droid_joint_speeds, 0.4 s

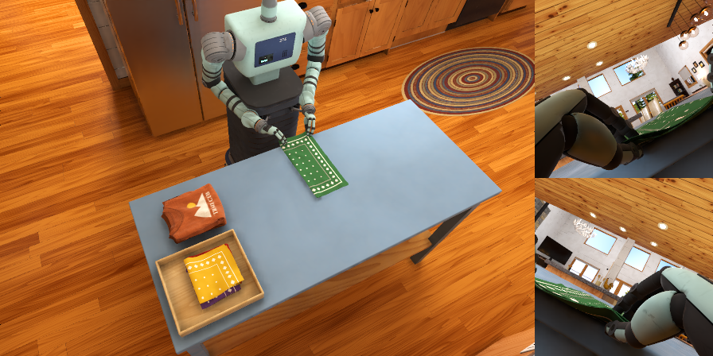R joints -28 3 -26 116 -40 8 44, 337 -61 851, 69 44 -57, 64 -1 77, 3, tips 13 31 104, 17 48 105, 4 46 105. L joints -17 22 -39 117 -95 -22 125, 338 66 851, 69 -44 -58, -64 0 -77, 3, tips 13 -31 105, 18 -46 106, 4 -46 106. Torso joints 280. Base. Camera 1237 -628 2098, -50 27 -82, 44 90 3

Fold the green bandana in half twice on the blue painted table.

[0.00, -0.01, 0.00, -0.01, 0.00, 0.02, -0.01, 1.00, 0.000, 0.014, -0.001, 0.000, -0.011, 0.001, 0.000, 0.004, 0.002, 0.01, 0.01, -0.01, -0.01, -0.02, -0.02, 0.04, 1.00, 0.000, -0.016, -0.001, 0.000, 0.010, -0.001, 0.000, -0.001, 0.000, 0.000, 0.000, 0.000, 0.000]
